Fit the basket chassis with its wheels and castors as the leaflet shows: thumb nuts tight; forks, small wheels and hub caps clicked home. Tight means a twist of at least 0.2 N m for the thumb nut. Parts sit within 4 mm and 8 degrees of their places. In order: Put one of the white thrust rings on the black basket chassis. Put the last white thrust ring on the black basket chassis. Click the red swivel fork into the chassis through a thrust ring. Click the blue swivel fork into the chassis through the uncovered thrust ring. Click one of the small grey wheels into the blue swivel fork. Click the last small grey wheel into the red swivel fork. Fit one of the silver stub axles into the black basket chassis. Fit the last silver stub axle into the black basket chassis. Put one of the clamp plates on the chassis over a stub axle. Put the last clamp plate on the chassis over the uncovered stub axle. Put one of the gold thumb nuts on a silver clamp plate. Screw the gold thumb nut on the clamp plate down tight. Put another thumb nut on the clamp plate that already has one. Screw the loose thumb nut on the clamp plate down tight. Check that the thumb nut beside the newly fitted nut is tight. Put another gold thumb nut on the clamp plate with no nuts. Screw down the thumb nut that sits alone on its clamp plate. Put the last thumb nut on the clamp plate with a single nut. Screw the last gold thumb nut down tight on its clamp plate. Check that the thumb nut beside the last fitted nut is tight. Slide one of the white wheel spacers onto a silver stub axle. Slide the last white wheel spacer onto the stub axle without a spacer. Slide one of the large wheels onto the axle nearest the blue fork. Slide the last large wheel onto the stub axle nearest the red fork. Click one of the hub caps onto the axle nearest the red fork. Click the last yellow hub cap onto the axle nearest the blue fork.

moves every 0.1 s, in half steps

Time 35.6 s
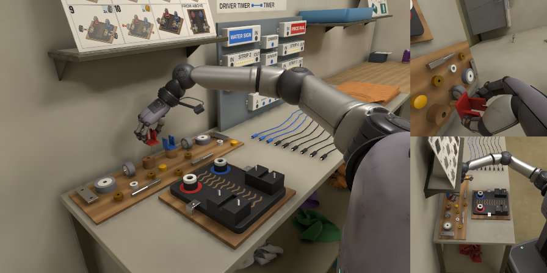C524 R458577434469590531430501429026t513520604i520558605m505558605r492536547e557541418

R622484359500500500500
R624490355
R620494360500502500500
R594514390
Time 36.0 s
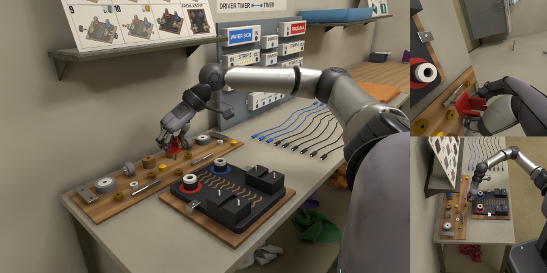C524 R475575415469590531430501429026t513520604i520558605m505558605r492536546e579543419

R563534426
R532538461
R514528481
hold
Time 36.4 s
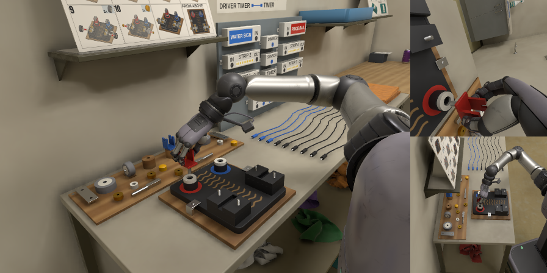C524 R485580404469590532429501430026t513520604i520558605m505558605r492536546e586548418

hold
hold
R499498498
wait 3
R497500499
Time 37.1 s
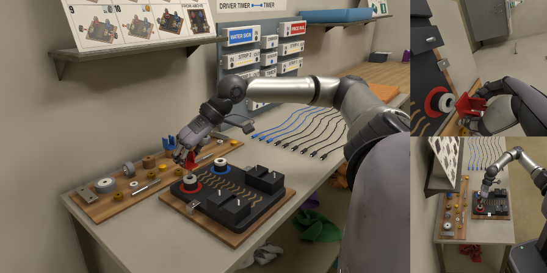C524 R486581404470590531429501429026t513520604i520558605m505558605r492536546e586548418

hold
hold
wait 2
R499506498
R498512497
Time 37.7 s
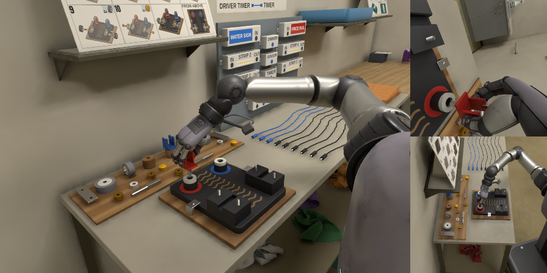C524 R485581404470590531429501429026t513520604i520558605m505558605r492536546e586548418

R499516496501500502500
R499514496
R501512497
R499510498
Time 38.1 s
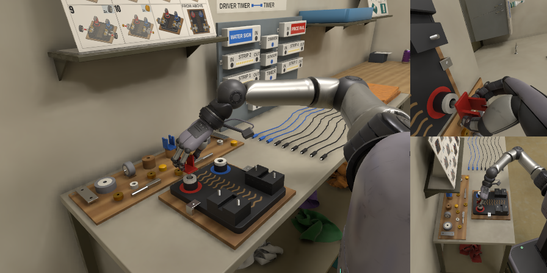C524 R485583404469590532429500429026t513520604i520558605m505558605r492536546e586548418

R499508498
hold
hold
hold
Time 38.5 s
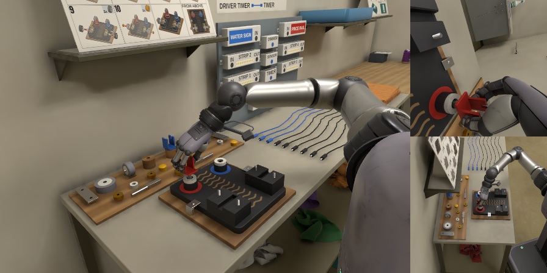C524 R485584404469590532429500429026t513520604i520558605m505558605r492536546e586548418

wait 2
R499512498t502524492i499488497m500487495
R499524498t504533486i498483495m499482493r500500501
R501532497t504535485i498482494m499482492
R501532497m499482492
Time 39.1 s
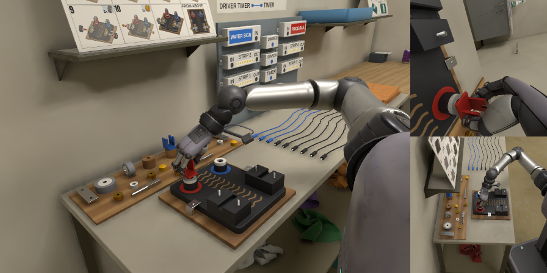C524 R485587404469590532429500429025t513520604i520558605m505557605r492536547e586549418

R501530497m500482492
R499528498
R500528500
hold
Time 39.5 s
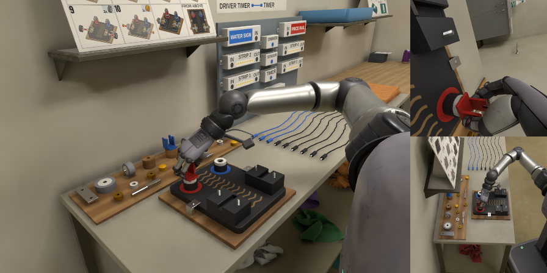C524 R485589403468589532429500430025t511520604i520557604m506557605r492536547e587549418

hold
R498524501
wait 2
R498516501
R498508501
R498498501
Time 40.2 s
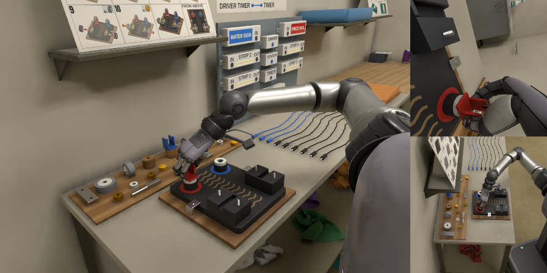C524 R485589403468589532429500430025t511520604i520557604m506557605r492536547e587549418

R498492501
R498492501
hold
hold
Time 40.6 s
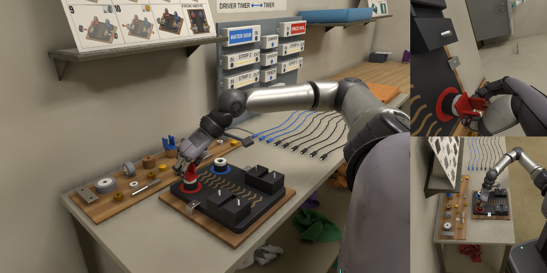C524 R485589403469590531429500429025t513520604i520557605m506557605r492536547e587549418

hold
Rt502528490i498487496m499486495
Rt500510498i499495499m499495499
Rt500499500i500501500m500501500
Rt500498500i500502500m500502500
Rt500497500i500503500m500503500
Rt500496500i500503500m500503500
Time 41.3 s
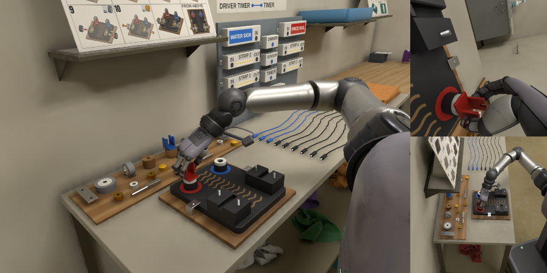C524 R485588404469590532429500429030t513518605i520560605m506560606r492536547e587549418

Rt500494500i500506500m500505499r500499503
Rt500496500i500504500r500499504
Rt500499500m499502500r500499504
Rr500499504
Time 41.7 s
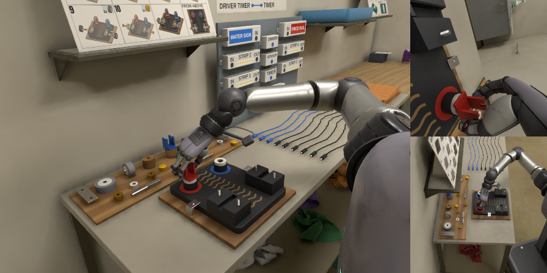C524 R485588404469590532429500429040t513513605i520565605m506565605r492535550e587549418

R499494498r500499504
R499466498
R498436501
R492424520r500500501
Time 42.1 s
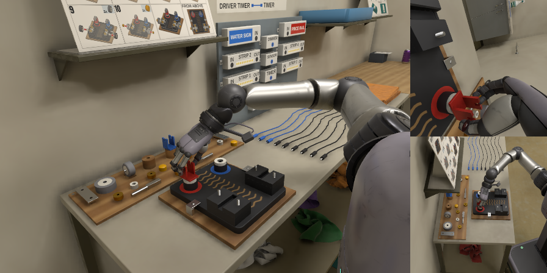C524 R485586404469590532429500429039t513513605i520565605m505565605r492534555e586548418

R482432548m500501500
R469458586499500498500
R458482620t500499500i500501500e452486508
R451498642e442486508
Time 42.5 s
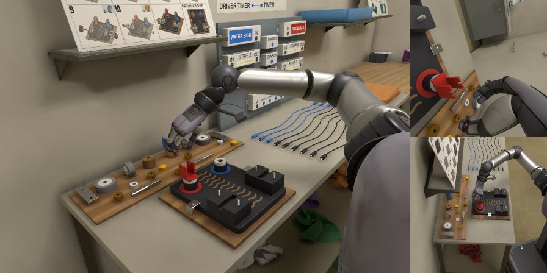C524 R481576415469590531429501429040t513513605i520565605m505566605r492534555e582545418

R449506653500498500500m500501500
R449508656
R449508653
R450510647
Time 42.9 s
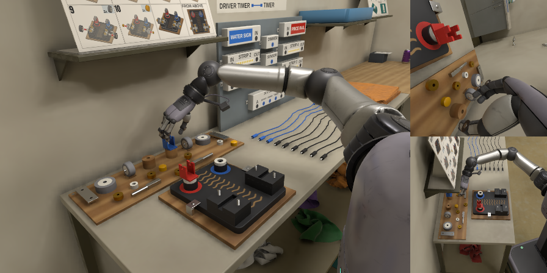C524 R473577439470590530430500429041t513513605i520566605m505566605r492534555e570543419

R454516635
R467530600
R480542560
R492538527
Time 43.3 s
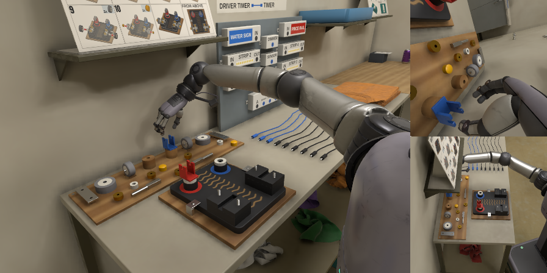C524 R467581457469590530430500428041t513513605i520566605m505567605r492534555e553543417

hold
R499510503500500500500
hold
hold
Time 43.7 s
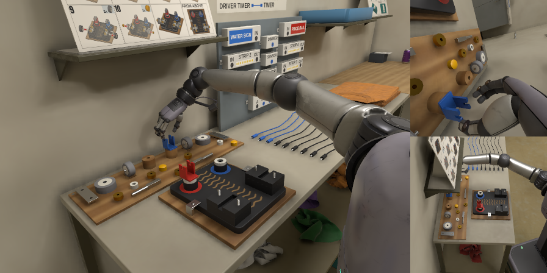C524 R466585458469590530430500428041t513513605i520566605m505567605r492534555e551545417

R501498497
hold
hold
R502496496
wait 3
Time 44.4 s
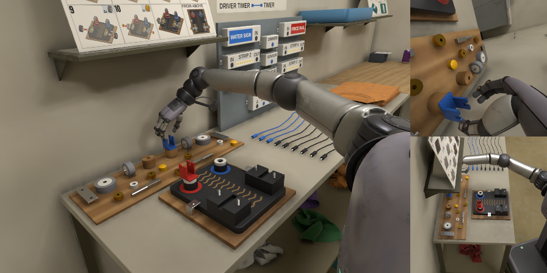C524 R466585458469590530430500428041t513513605i520566605m505567605r492534555e551545417

R502516499
R502536499
R502550499
R502550499
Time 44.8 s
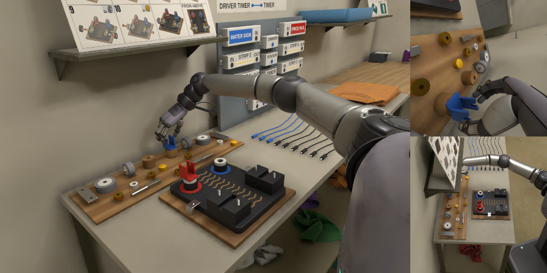C524 R466590458469590530430500428041t513513605i520566605m505567605r492534555e551546417

R501536497
hold
hold
Rt500505500i500496500m500495500
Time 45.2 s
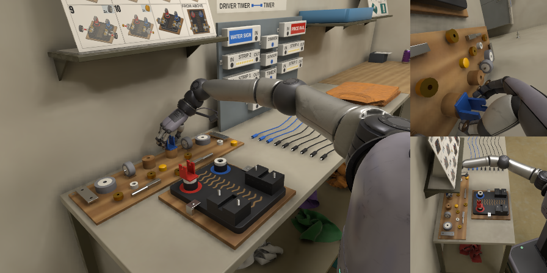C524 R466593458469590530430500428041t513513605i520566605m505566605r492534555e551548417

Ri500495500
Rt500505500m500495500
Rt500505500i500496500m500495500
Rt500504500i500496500m500495500
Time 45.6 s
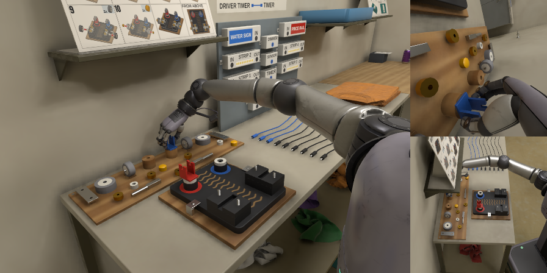C524 R466594458469590530430500428030t513518605i520560605m505560606r492534555e551548417

Rt500505500i500496500m500494500
Rt500503499i499499500m500498499
Rt501511497i499497499m500495498r500500498
Rt501519494i499493498m500492496
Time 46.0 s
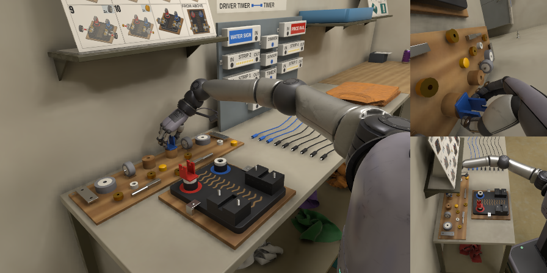C524 R466594458469590530430500428028t513519605i520559605m505559606r492534555e551548417

Rt501521494i499491498m500490496r500500497
Ri499490498
Rr500500498
Rr500500498
Rr500500498
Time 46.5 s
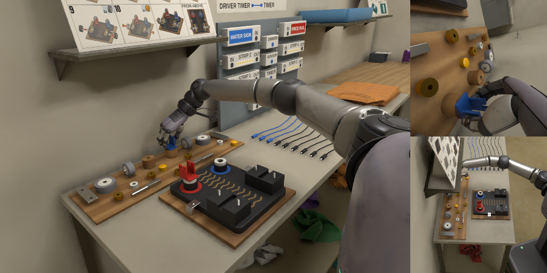C524 R466594458469590530430500428026t513520604i520559605m506559605r492534551e551548417

hold
Rr500500498
hold
R501492497
R501460497r500501498
R504424495
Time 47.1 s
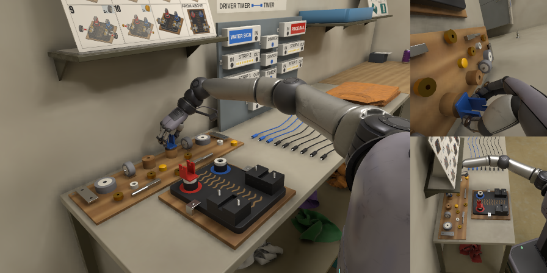C524 R466592458469590530430500428026t513520604i520559605m506559605r492534548e551547417

R521406481
R542408462e573472511
R578434433499502498500r500501499
R606456406
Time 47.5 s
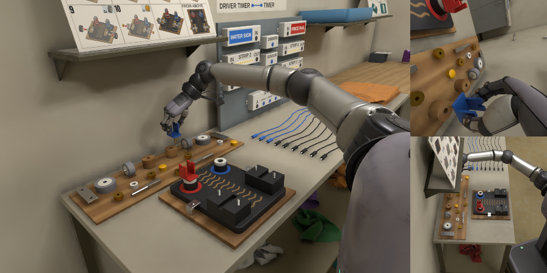C524 R473578452470590530430500429026t513520604i520559605m506559605r492536547e561543419

R626474387497502499500
R636482373496500498500
R638488372
R633492376496500498500
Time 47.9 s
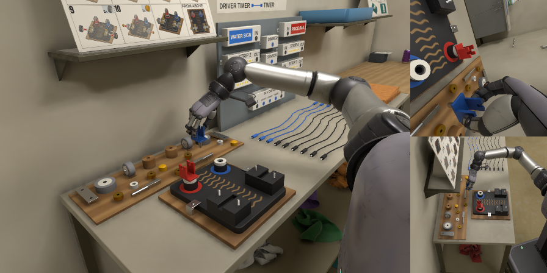C524 R495575434470591529429500429026t513520604i520559605m506559605r492536546e587548418

R603514403
R569534434
R534538465
hold
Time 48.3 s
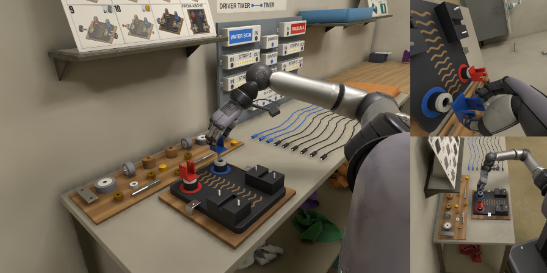C524 R505579425471591529429500430026t513520604i520559605m506559605r492536546e601557412

hold
hold
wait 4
R499500498
R497502499
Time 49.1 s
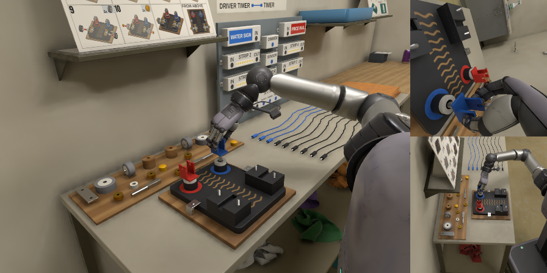C524 R506581424471591528429500429026t513520604i520559605m506559605r492536546e602558412

hold
hold
hold
hold
R497496499497498499500
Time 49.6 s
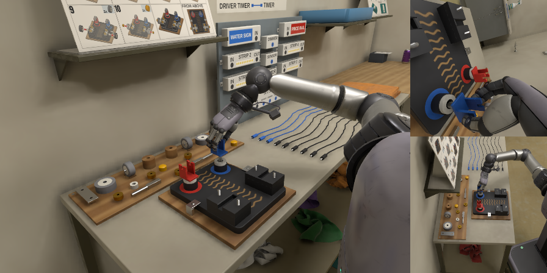C524 R506581424471591528429500429026t513520604i520559605m506559605r492536546e602558412

R497496499493496497500
R497500499
R497504499494498499500t503519495m499490497
R499508498
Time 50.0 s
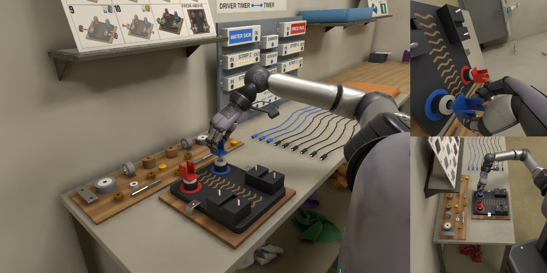C524 R505581424472593525430498428026t513520604i520559605m505558605r492536546e601557412

R499510498
hold
hold
hold
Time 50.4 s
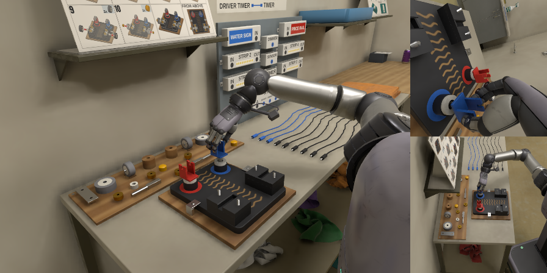C524 R506583424472593524430497428026t514520604i520558605m505558605r492536546e601557412

hold
R499512498t502524492i499489497m499489496
R499524498t503533486i498484495m499484494r500500501
R499532498t503534485i498483494m499484493
R499532498t503535485i498482494m500482493
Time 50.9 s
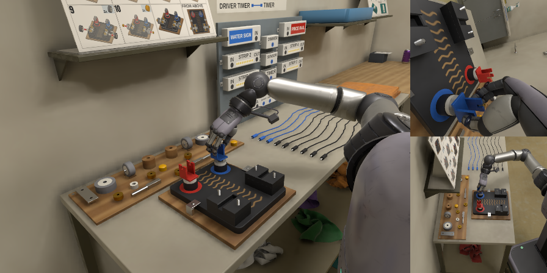C524 R506585424472593524430498428025t513521604i519558605m504558605r492536547e602558412

R499530498
R499528498
R500528500
R498526501
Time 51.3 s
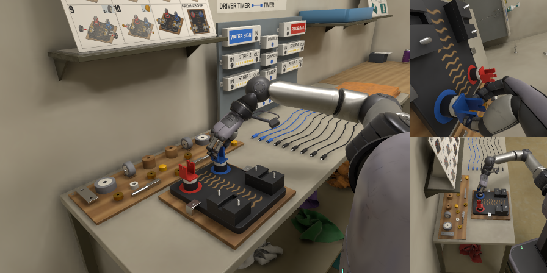C524 R506587424470592525430497428025t511521604i519558605m505558605r492536547e602558412

hold
hold
R497524502
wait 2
R497516502
R497506502
R497498502
